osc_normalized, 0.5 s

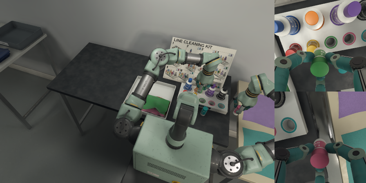R 457 -323 112, 7 -3 -100, -69 -72 -2, 24, tips 0 -21 146, 17 9 146, -18 9 146. L 513 -93 140, 10 -3 -99, 31 -95 6, 23, tips 0 19 145, 18 -10 146, -18 -10 146. Base. Camera -291 33 946, 61 22 -76, 35 -94 0

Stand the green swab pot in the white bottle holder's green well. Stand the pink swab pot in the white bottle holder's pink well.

[0.000, 0.000, 0.000, 0.000, 0.000, 0.000, 0.87, 0.000, 0.000, 0.000, 0.000, 0.000, 0.000, -0.007, -0.003, 0.005, 0.019, -0.158, -0.154, 0.002, 0.004, -0.041, 0.88, 0.000, 0.000, 0.000, 0.000, 0.000, 0.000, 0.000, 0.000, 0.000, 0.000, 0.000, 0.000]
